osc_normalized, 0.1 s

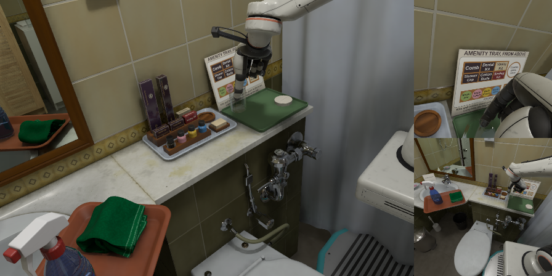R 593 166 127, 20 15 -97, 61 -79 0, 30, tips 21 31 176, 21 100 178, 9 64 89, -14 60 80, -31 60 73. Base. Camera -34 878 577, 63 -55 -55, -71 -69 -12

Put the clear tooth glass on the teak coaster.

[0.134, 0.053, -0.002, 0.000, 0.000, 0.000, 0.79, 0.000, 0.000, 0.000, 0.000, 0.000, 0.000, 0.000, 0.000, 0.000, 0.000, 0.000, 0.000, 0.000, 0.000, 0.000, 0.000, 0.000, 0.000]
